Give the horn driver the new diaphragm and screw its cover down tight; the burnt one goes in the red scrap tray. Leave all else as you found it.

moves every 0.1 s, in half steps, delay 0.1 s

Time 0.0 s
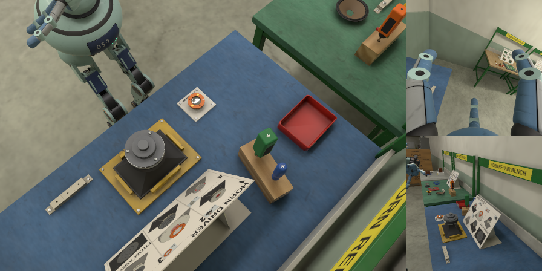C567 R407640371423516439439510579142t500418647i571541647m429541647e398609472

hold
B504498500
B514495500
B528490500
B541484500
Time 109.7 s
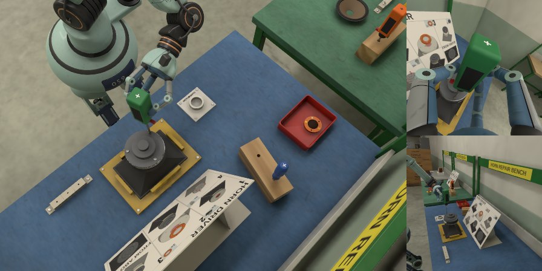C567 R462693350457531415413509548036t500464646i518514644m491517641e430612425

hold
hold
hold
hold
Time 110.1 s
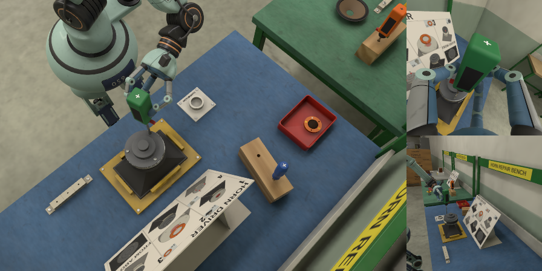C567 R462693350457531415413509548036t500463646i517514643m491516641e430612425

hold
hold
hold
hold
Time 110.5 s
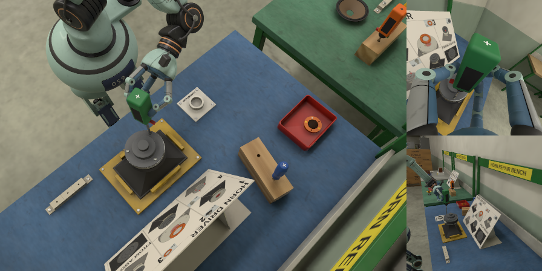C567 R462693350457531415413509548036t500463646i517514643m491516641e430612425

R499512502
hold
R500512500
Rt500523493m507483493
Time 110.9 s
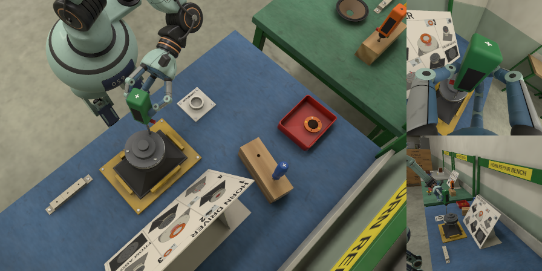C567 R462693350458531415412509547037t500465645i518515644m491519642e430612425

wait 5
R498512499
hold
hold
R498506499
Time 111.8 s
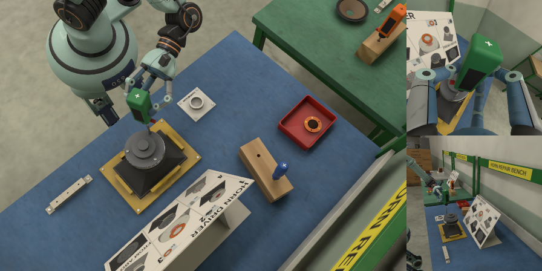C567 R462693350458531415412509546037t500465645i518515644m491519642e430612426

R498500499
R496500499503494502500
R496500499502484501500
R493502500502480501500
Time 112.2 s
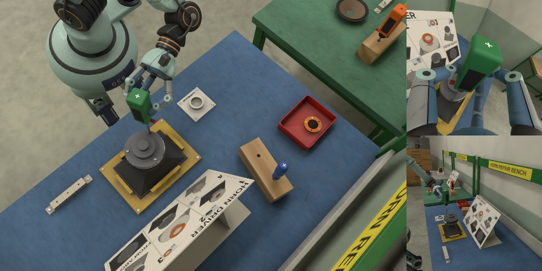C567 R462693350462532413410508542036t500464646i517515644m490518642e426611427

R496500499502480501500i487486491m508484492
R497496500502488501500t500524492i488487492m508486493
R498488499
R500470500i490487493m509487493
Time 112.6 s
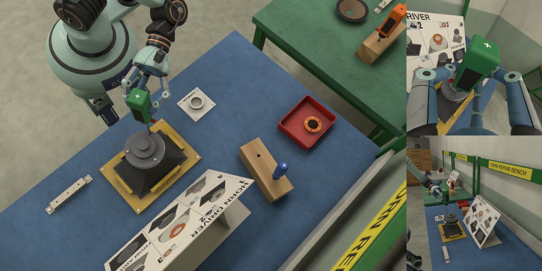C567 R461692350473532409405507531035t500463646i515514643m489516642e420610430

R506454499500498500500
R533458492498488499500
R565472485498476499500
R589486480498468499500i491486494m510487493
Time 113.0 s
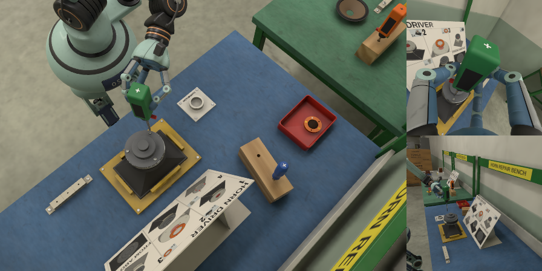C567 R466684349479532408404508525035t500463646i515514643m489516642e417609431

R598492477498464499500
R599496476498462499500
R599498476498462499500
R598502477500462500500
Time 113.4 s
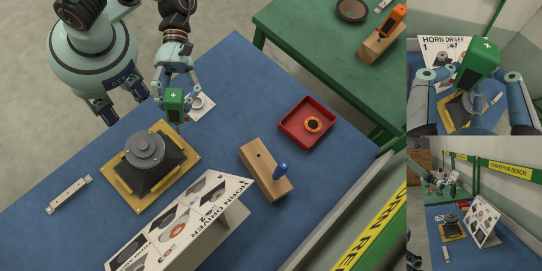C567 R488683344503532405400508499036t500464646i515515643m489517642e422610429

R601506480500460500500
R599516483498462499500t500525491i491485493m510488493
R597526486498462499500
R594540494498464499500
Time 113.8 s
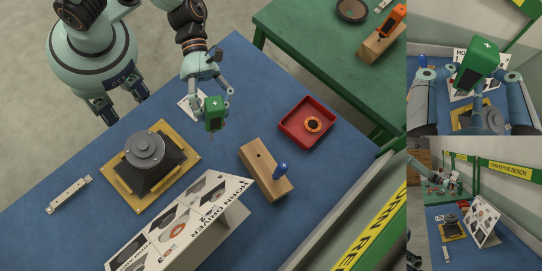C567 R511685340529531410404508472036t500464646i516515643m489517642e431613424

R587550499500468497500
R579552500501474498500i492484493m510488493
R573554501500480500500
R566550501498486499500
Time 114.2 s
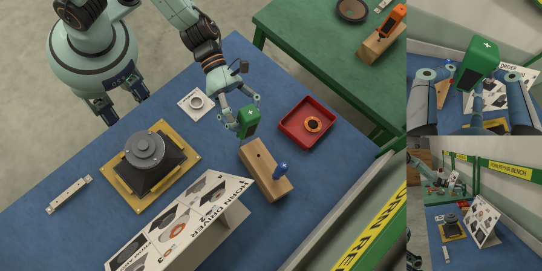C567 R530696339547531418412508453036t500464646i516514643m490517641e443618418

R558546502500492497500
R542546503501496498500
R528544503
R514528501
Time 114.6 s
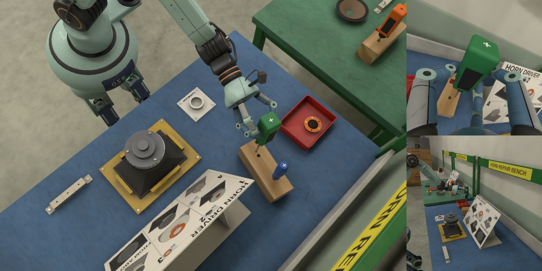C567 R541707340551531420415508448036t500464646i516514643m490517641e454625414

hold
R499498502
Rt499525491i492483494m509489494
hold
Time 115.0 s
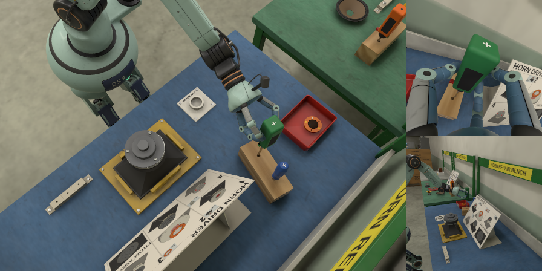C567 R543709340552531420415508448036t500464646i516514643m490517641e455626413

hold
R500510500501500498500
R500524503501502496500
R502536501
